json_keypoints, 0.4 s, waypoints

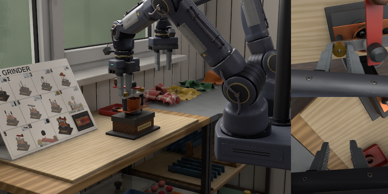R 454 -138 235, 0 0 -100, 67 74 0, 36. L 511 99 175, 0 0 -100, -40 -92 0, 24. Base. Camera -208 1578 520, 39 -90 -22, -92 -40 0
{"right": {"points": [454.5, -137.7, 354.6, 435.3, -158.8, 234.7, 473.3, -117.2, 234.6]}, "left": {"points": [511.1, 99.6, 294.9, 502.3, 79.3, 175.0, 519.6, 119.6, 174.9]}, "base": [0.0, 0.0, 0.000]}

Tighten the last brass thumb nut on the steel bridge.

{"right": {"points": [454.5, -138.1, 354.3, 435.3, -159.1, 234.4, 473.3, -117.6, 234.2]}, "left": {"points": [510.3, 98.9, 295.3, 498.1, 72.6, 175.1, 523.8, 125.5, 175.4]}, "base": [0.1, 0.2, 0.000]}
